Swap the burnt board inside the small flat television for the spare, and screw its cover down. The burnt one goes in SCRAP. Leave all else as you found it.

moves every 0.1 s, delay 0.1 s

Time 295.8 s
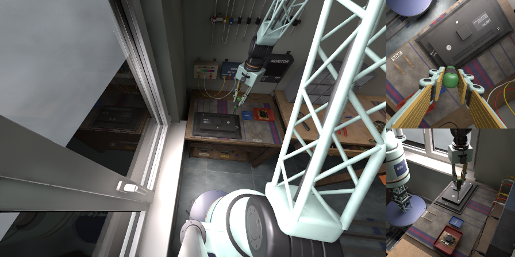C557 R579658409500600500424500565030e570473346

R500503500500470500500
R500505500500489500500
R500505500500510500500
R500502500500528500500
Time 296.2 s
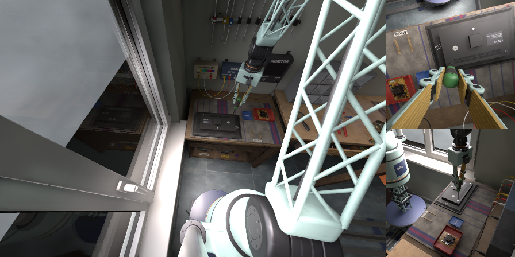C557 R579659409500600500413500548030e570474347

R500502500500538500500
R500502500500541500500
R499502499500542500500
R499502500500542500500
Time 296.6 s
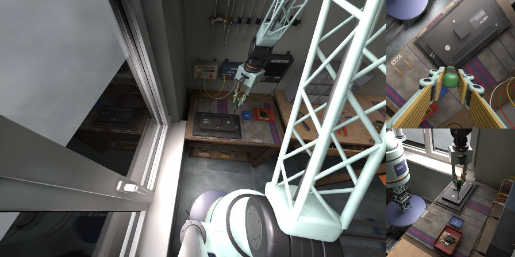C557 R579659409500600500447500585030e570474347

R500502500500542500500
R500502500500543500500
R500502500500542500500
R500502500500542500500
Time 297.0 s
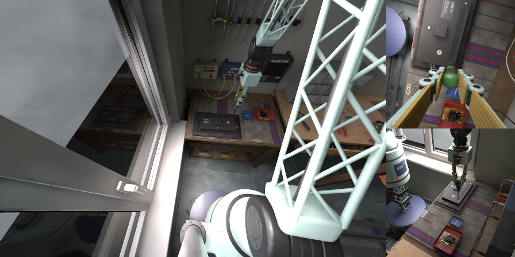C557 R579659409500600500514500599030e570474347

R500502501500542500500
R500502501500543500500
R500502500500542500500
R500502500500542500500
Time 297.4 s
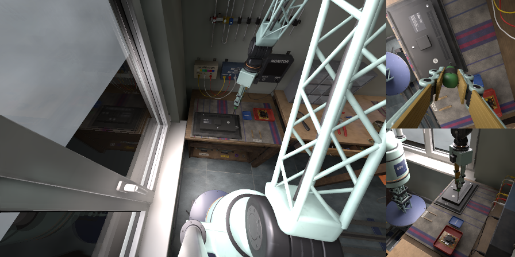C557 R579659410500600500569500573030e570474347

R500502500500542500500
R500502501500542500500
R500502500500542500500
R500502500500542500500
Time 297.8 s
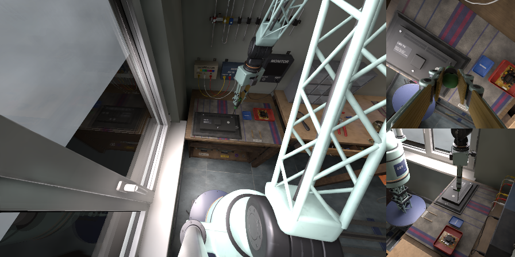C557 R579659410500600500598500519030e570475347

R500502500500542500500
R500502500500542501500
R501502500500542501500
R501502500500542500500
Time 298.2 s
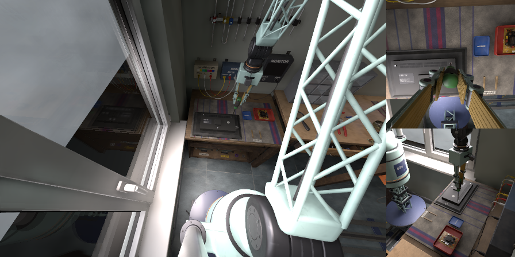C557 R579659410500600500594500466030e570475347

R500502500500542500500
R500502500500542500500
R500502500500542500500
R500502500500542500500
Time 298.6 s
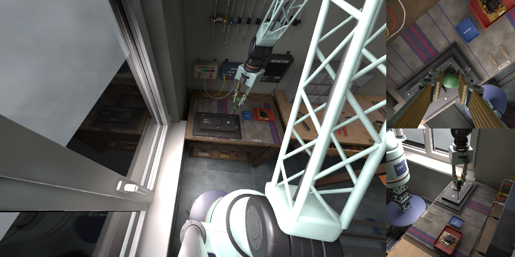C557 R579659410500600500551500414030e570475347

R500502500501542500500
R501502499501543500500
R501502500500543500500
R500502500500542500500
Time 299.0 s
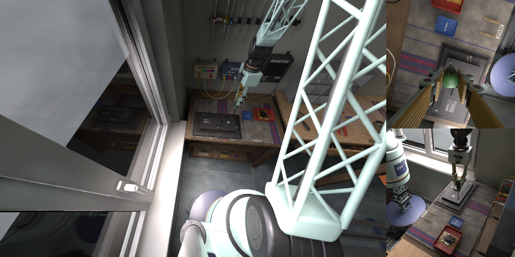C557 R579659410500600500491500400030e570475347

R500502500500542500500
R500502499501539500500
R500502500500525500500
hold
